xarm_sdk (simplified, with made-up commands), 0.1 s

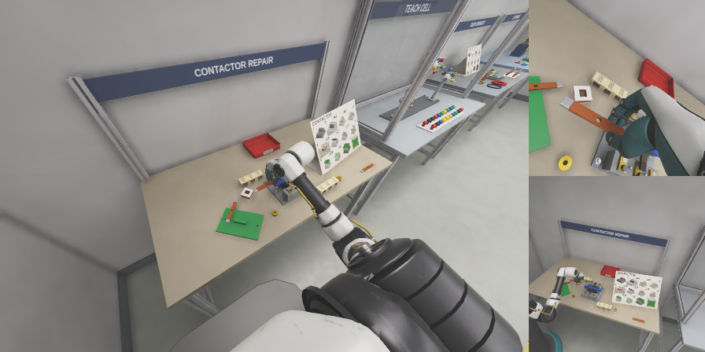R 472 -341 154, -3 8 -100, 100 1 -3, 10, tips 16 34 124, 24 59 126, 7 59 125, -10 43 56, -22 42 51. Base. Head -32 46. Camera 60 -47 709, 59 -36 -72, -52 -85 0
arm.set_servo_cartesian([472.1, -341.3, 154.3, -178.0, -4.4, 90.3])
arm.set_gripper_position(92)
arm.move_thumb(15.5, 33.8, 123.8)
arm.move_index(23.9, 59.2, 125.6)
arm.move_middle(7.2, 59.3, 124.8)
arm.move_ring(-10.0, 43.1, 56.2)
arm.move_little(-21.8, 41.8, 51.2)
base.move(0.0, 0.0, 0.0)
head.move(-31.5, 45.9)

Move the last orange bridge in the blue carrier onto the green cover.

arm.set_servo_cartesian([470.4, -322.6, 154.5, -178.1, -5.0, 100.1])
arm.set_gripper_position(0)
arm.move_thumb(18.2, 55.6, 115.5)
arm.move_index(21.7, 47.2, 121.2)
arm.move_middle(5.8, 50.2, 120.6)
arm.move_ring(-10.2, 42.6, 55.7)
arm.move_little(-21.3, 41.3, 51.6)
base.move(0.0, 0.1, 0.0)
